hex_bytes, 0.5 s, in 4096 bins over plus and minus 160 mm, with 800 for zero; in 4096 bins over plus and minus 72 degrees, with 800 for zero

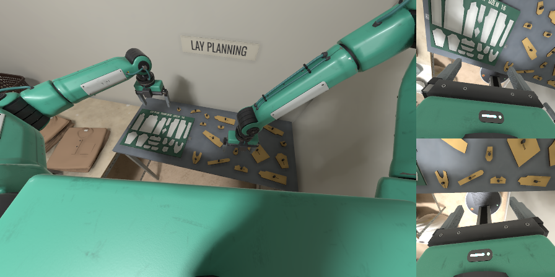R 132 563 278, 0 100 0, 100 0 -7, 110. L -255 498 502, 0 100 0, 100 0 -7, 110. Base. Camera 814, 0 86 52, 100 0 0

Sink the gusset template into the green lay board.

7F97F87FC7FC7FF8000007F97F47FF7FC7FF800000ADCE6B88B
